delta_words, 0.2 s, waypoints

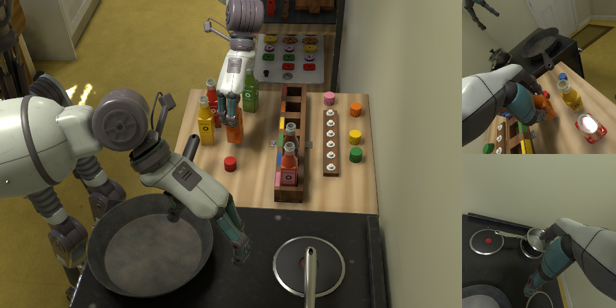R -83 760 570, 0 100 0, 83 0 -55, 119, tips 21 -14 152, 30 130 154, 6 130 155. L -49 957 1102, 1 100 0, 21 -1 98, 34, tips 21 -29 153, 34 -84 155, 9 -85 154. Base. Camera 1084, -4 71 70, 100 5 0

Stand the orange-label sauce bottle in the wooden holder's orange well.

R left 1 down 1i500500500m500500500 L right 33 up 34 away 20 tipaway 1 ccw 2 tipright 2 close 15t502479495i499510498m499510497
